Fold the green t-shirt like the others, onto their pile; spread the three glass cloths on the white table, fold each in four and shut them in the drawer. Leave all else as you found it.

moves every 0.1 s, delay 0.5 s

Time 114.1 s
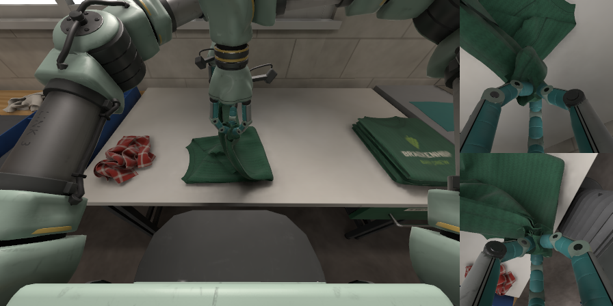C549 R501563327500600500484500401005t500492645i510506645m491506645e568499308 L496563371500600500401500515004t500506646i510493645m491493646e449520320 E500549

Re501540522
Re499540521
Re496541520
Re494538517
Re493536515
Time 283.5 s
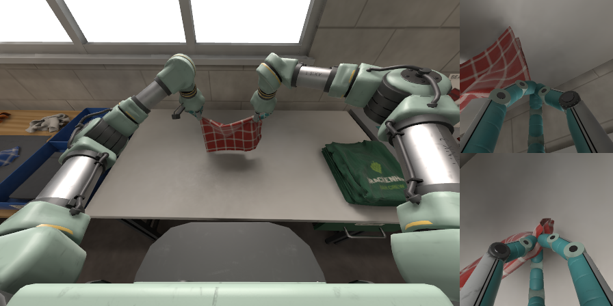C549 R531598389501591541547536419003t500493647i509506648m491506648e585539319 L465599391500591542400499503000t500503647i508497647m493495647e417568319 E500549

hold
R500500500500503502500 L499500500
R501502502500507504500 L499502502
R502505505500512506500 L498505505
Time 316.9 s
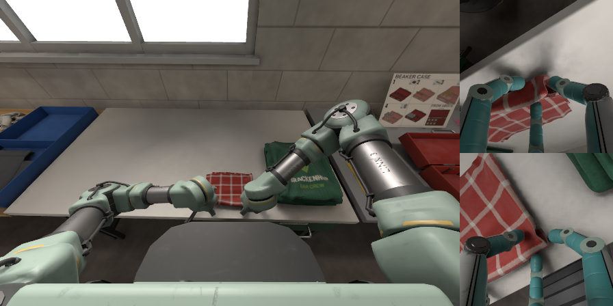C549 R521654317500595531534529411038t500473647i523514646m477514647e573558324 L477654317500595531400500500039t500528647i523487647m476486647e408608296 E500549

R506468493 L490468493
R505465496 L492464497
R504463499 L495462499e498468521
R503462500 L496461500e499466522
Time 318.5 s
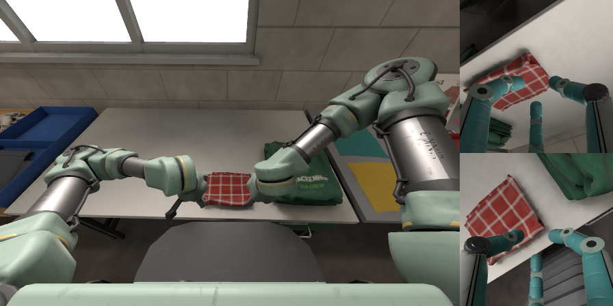C549 R524626314500595531534529411038t500473647i523514646m477514647e579536321 L471627314500595531400500500038t500528647i523487647m476486647e404582310 E500549

E562480
E596469
E623461
E636457
E634458
E617463
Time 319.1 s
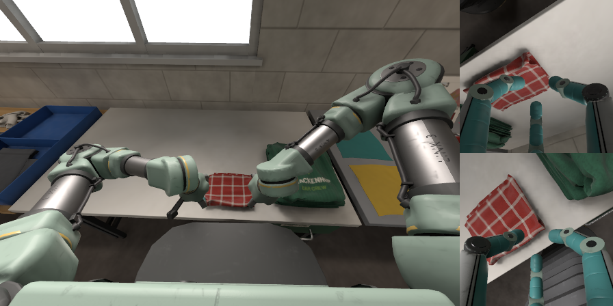C548 R527626313501595531531529409038t500473647i523514646m477514647e582536318 L474627315501595531400500504038t500528647i523487647m476486647e407582313 E502548

E587472
E551484
hold
hold
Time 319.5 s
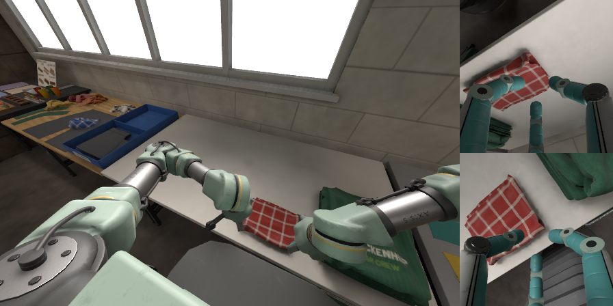C538 R565630286517595526480529406038t500473647i523514646m477514647e615539262 L521630314517595526416500554038t500528647i523487647m476486647e462586347 E533538

hold
hold
hold
hold
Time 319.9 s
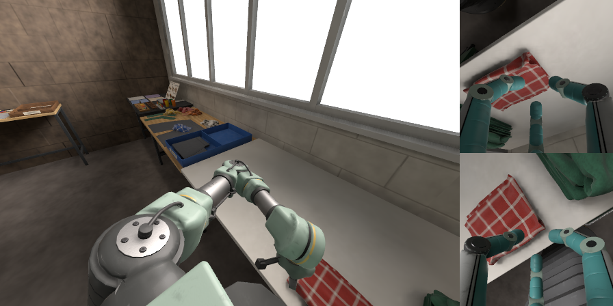C532 R581632259525595519449529419038t500473647i523514646m477514647e620542219 L549632301525595518440500580038t500528647i523487647m476486647e505588352 E553532

hold
B500503500
B500508500
B500514500
L498499502 B500520500
B500525500
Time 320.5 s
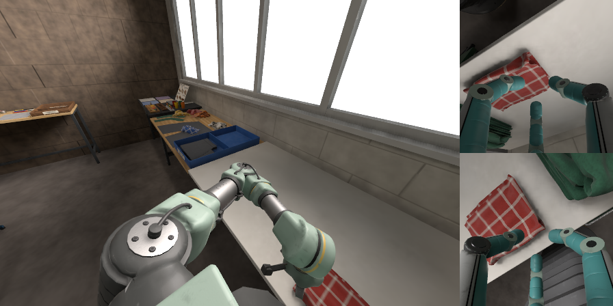C531 R581632256525595518447529421038t500473647i523514646m477514647e619542216 L551633300525595518442500582038t500528647i523487647m476486647e509588352 E554532

B500530500
B500534500
B500539500
B499543500
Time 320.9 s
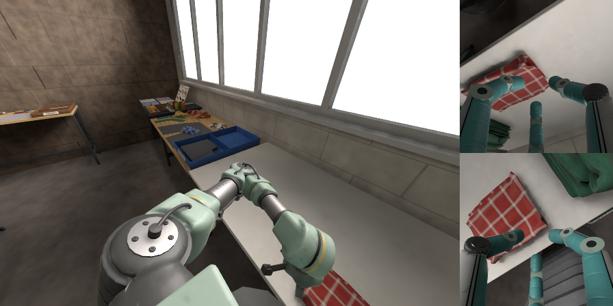C531 R581633257525595518447529421038t500473647i523514646m477514647e619542216 L551633300525595518442500582038t500528647i523487647m476486647e509588352 E554532

B499548500
B500552500
B500555501
B500558501
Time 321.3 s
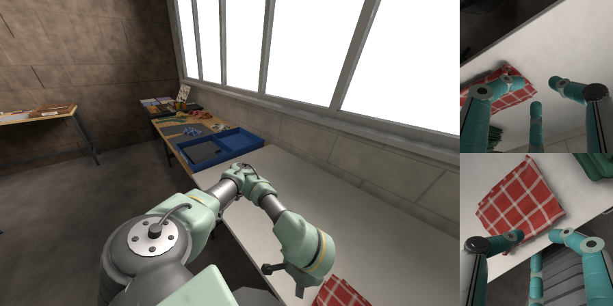C531 R581632256525595518447529421038t500473647i523514646m477514647e620542214 L551633300525595518442500582038t500528647i523487647m476486647e510588351 E554532

B500561500
B500564500
B499566500
B499568500
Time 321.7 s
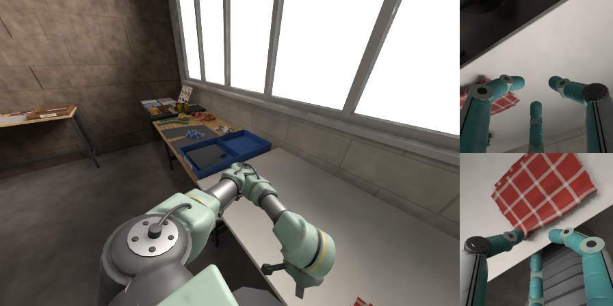C531 R581632257525595518447529421038t500473647i523514646m477514647e621542214 L551633300525595518442500582038t500528647i523487647m476486647e510588350 E554532

B500570500
B500571501
B500571501
B500571500
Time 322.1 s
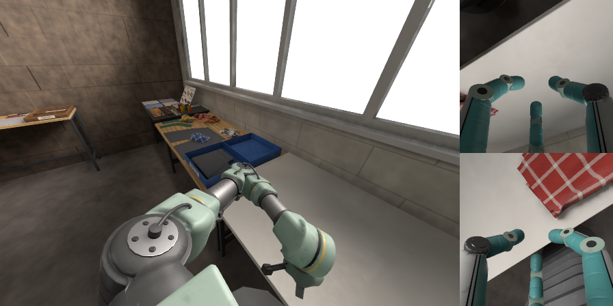C531 R581632256525595518447529421038t500473647i523514646m477514647e621542213 L551633300525595518442500582038t500528647i523487647m476486647e511588349 E554532

B500571500
B499570500
B499569500
B500568500
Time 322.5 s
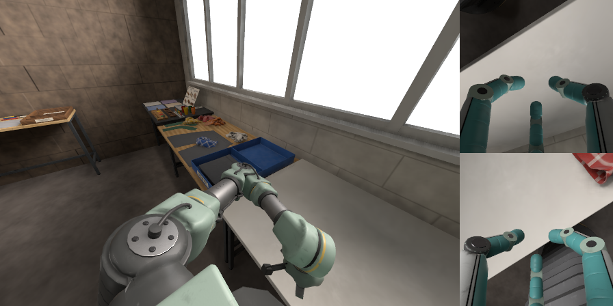C531 R581632256525595518447529421038t500473647i523514646m477514647e621542213 L551633300525595518442500582038t500528647i523487647m476486647e511588349 E554532

B500566500
B500564500
B500561501
B500558501
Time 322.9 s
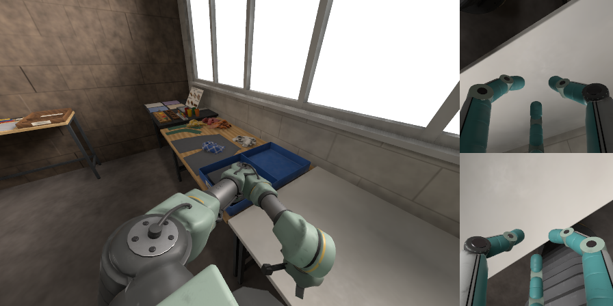C531 R581632256525595518447529421038t500473647i523514646m477514647e621542213 L551633300525595518442500582038t500528647i523487647m476486647e511588349 E554532

B499554500
B499551500
B500547500
B500543500
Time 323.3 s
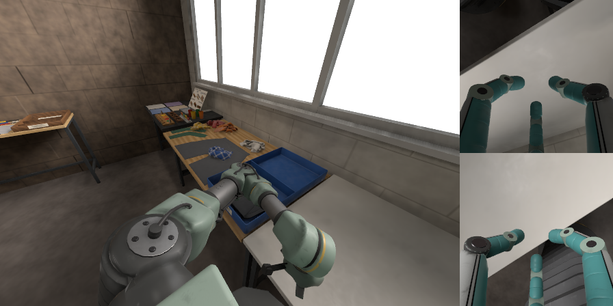C531 R582632256525595518447529421038t500473647i523514646m477514647e621542213 L551633300525595518442500582038t500528647i523487647m476486647e511588349 E554532

B500538500
B500534500
B500529500
B500524500
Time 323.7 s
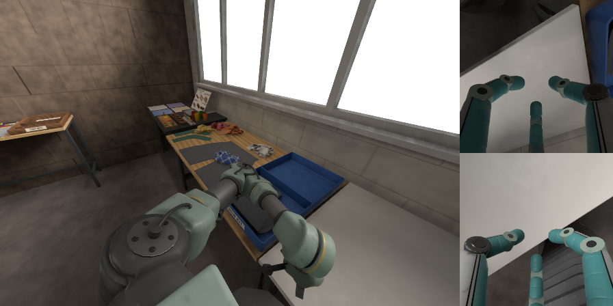C531 R582632256525595518447529421038t500473647i523514646m477514647e621542213 L551633299525595518442500582038t500528647i523487647m476486647e511588349 E554532

B500518500
B500513500
B500508500
hold
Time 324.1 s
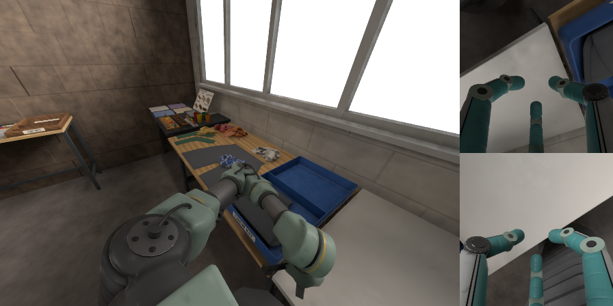C531 R582632256525595518447529421038t500473647i523514646m477514647e621542214 L551633299525595517442500582038t500528647i523487647m476486647e510588350 E554532

B500503500
B500507500
B500513500
B500518500
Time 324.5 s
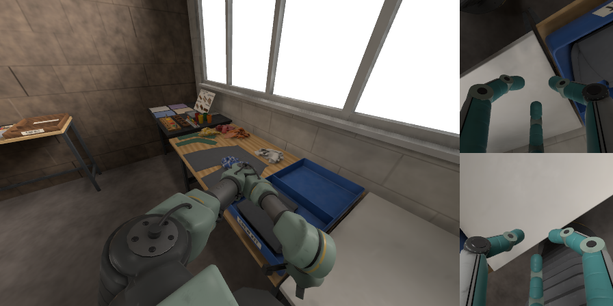C531 R582632256525595518447529421038t500473647i523514646m477514647e620542214 L552633299525595517442500582038t500528647i523487647m476486647e510588351 E554532

B500524500
B500529500
B500533500
B500537500
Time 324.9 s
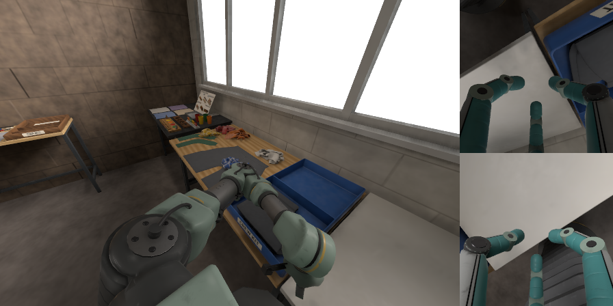C531 R581633257525595518447529421038t500473647i523514646m477514647e619542216 L551633300525595518442500582038t500528647i523487647m476486647e508588353 E554532

B500541500
B500545500
B501549500
B501553500
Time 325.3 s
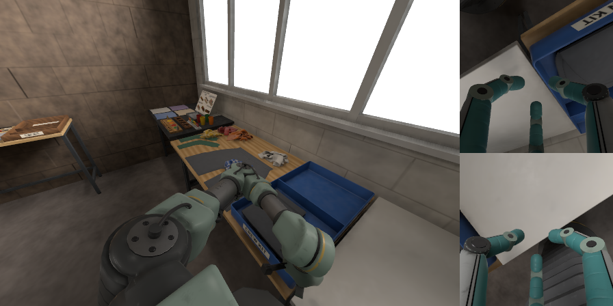C531 R581632257525595518447529421038t500473647i523514646m477514647e620542215 L551633300525595518442500582038t500528647i523487647m476486647e509588351 E554532

B500557500
B500560500
B500562500
B500564500
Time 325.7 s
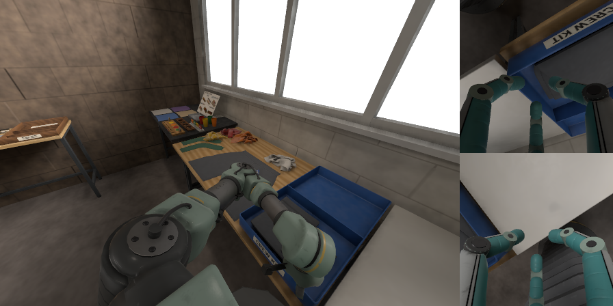C531 R581632257525595518447529421038t500473647i523514646m477514647e619542216 L551633300525595518442500582038t500528647i523487647m476486647e508588353 E554532

B501566500
B501568500
B500569500
B500570500
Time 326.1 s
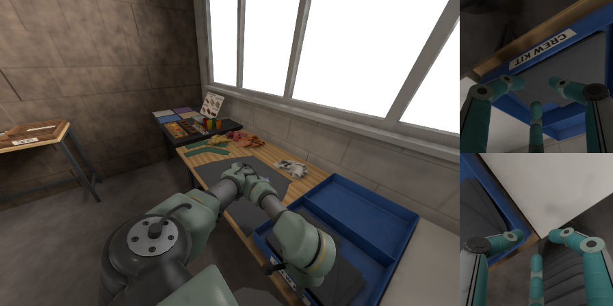C531 R581632256525595518447529421038t500473647i523514646m477514647e621542213 L551633300525595518442500582038t500528647i523487647m476486647e510588349 E554532

B501571500
B501571500
B500571500
B500570500
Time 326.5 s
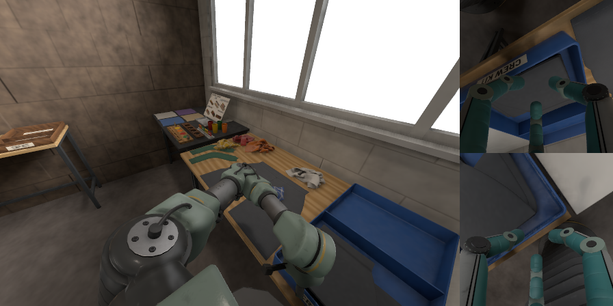C531 R581632256525595518447529421038t500473647i523514646m477514647e621542213 L551633300525595518442500582038t500528647i523487647m476486647e511588349 E554532

B501569500
B501567500
B500566500
B500564500
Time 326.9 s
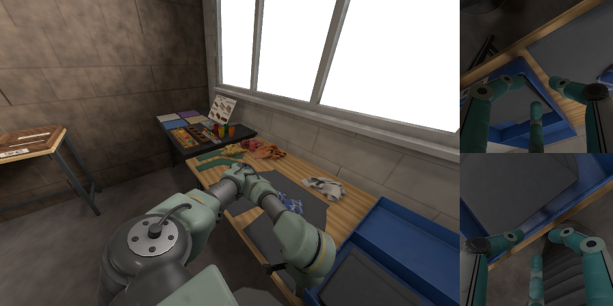C531 R581632256525595518447529421038t500473647i523514646m477514647e621542213 L551633300525595518442500582038t500528647i523487647m476486647e511588349 E554532

B500561499
B501558500
B501556500
B500553500
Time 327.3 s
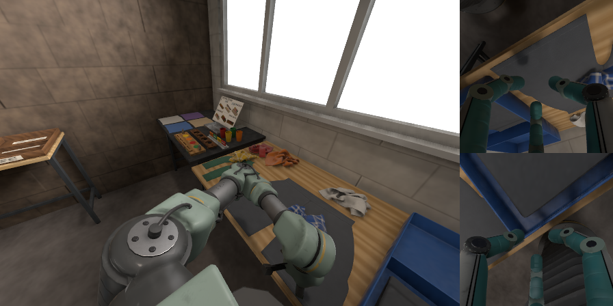C531 R582632256525595518447529421038t500473647i523514646m477514647e621542213 L551633300525595518442500582038t500528647i523487647m476486647e511588349 E554532

B500549500
B500544500
B500540500
B500536500
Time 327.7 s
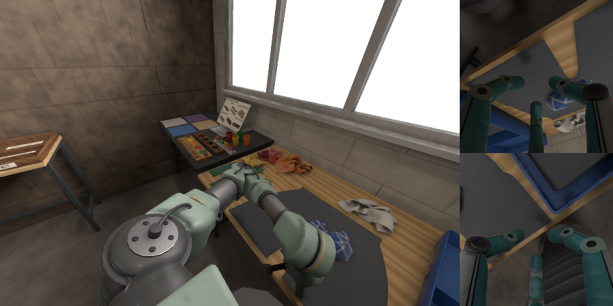C531 R582632256525595518447529421038t500473647i523514646m477514647e621542213 L551633300525595518442500582038t500528647i523487647m476486647e511588349 E554532

B501532500
B501527500
B500522500
B500517500
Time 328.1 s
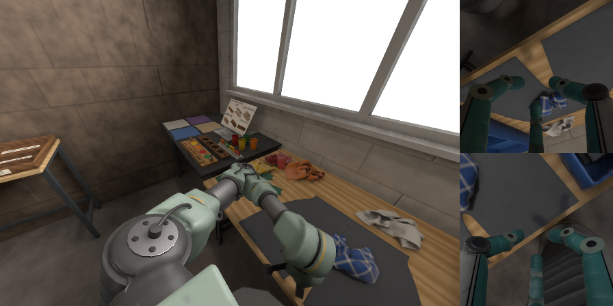C531 R582632256525595518447529420038t500473647i523514646m477514647e621542213 L551633299525595517442501582038t500528647i523487647m476486647e511588349 E554532

B500512500
B500507500
hold
hold
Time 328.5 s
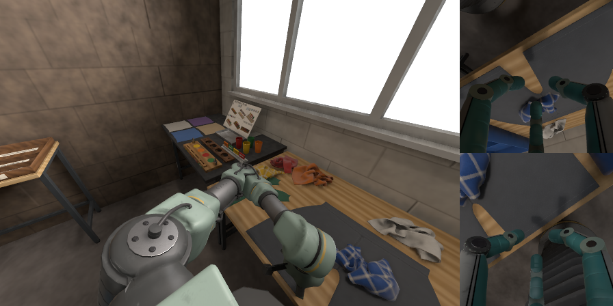C531 R582632256525595518447529421038t500473647i523514646m477514647e620542214 L551633299525595517442500582038t500528647i523487647m476486647e510588350 E554532

hold
hold
hold
hold
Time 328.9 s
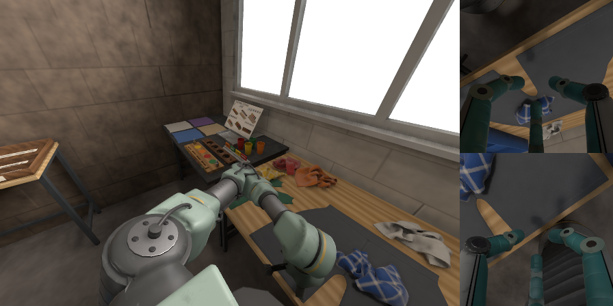C531 R582632256525595518447529421038t500473647i523514646m477514647e620542215 L551633299525595518442500582038t500528647i523487647m476486647e510588351 E554532

E487504
E461512
E427523
E394533
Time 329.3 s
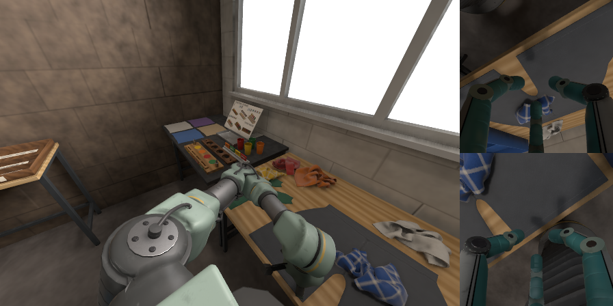C531 R581632256525595518447529421038t500473647i523514646m477514647e619542216 L551633300525595518442500582038t500528647i523487647m476486647e509588352 E554532

E372541
E363543
E369541
E390535
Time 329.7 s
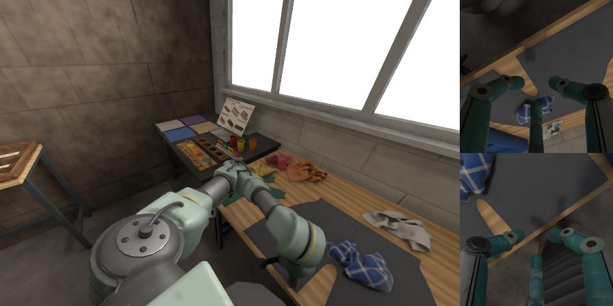C533 R579632263524595520454529416038t500473647i523514646m477514647e620541226 L545632304524595520436500576038t500528647i523487647m476486647e498588352 E550533

E424524
hold
hold
hold
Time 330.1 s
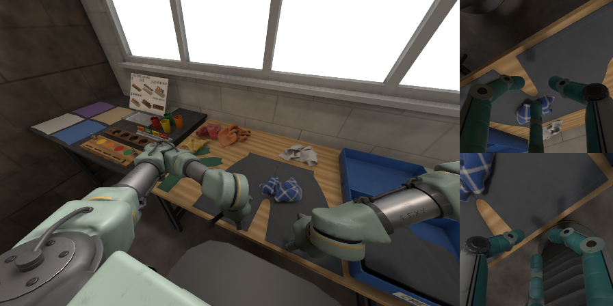C542 R550628300510595529502529404038t500473647i523514646m477514647e604538289 L500629318510595529406500533038t500528647i523487647m476486647e435584336 E519543

hold
hold
hold
hold
